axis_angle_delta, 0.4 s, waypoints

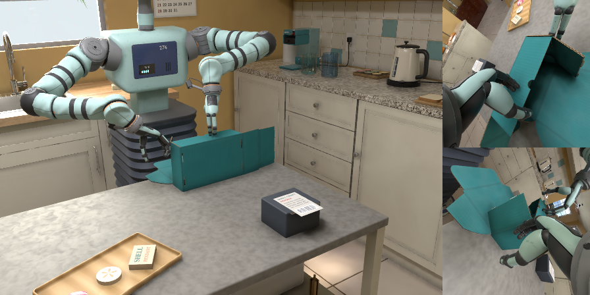R 438 -174 117, 27 5 -96, -5 100 4, 52, tips 13 7 105, 17 72 105, 3 70 105. L 436 32 173, -22 9 -97, -89 40 24, 50, tips 12 -6 105, 17 -68 106, 3 -69 105. Base. Camera 1636 -644 605, -81 48 -34, 52 85 -3

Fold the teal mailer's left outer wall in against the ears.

right position: -3.4 1.7 -0.2; rotation: -0.24 -0.97 -0.10 7.1; gripper: 5.6; thumb: 0.0 0.0 0.0; index: 0.0 0.0 0.0; middle: 0.2 0.7 0.0
left position: 0.0 0.3 -1.4; rotation: 0.49 0.87 0.05 1.6; gripper: 6.1; thumb: 0.0 -0.1 0.0; index: 0.1 -1.2 -0.1; middle: 0.1 -1.2 0.1
base: 0.0 0.0 0.0
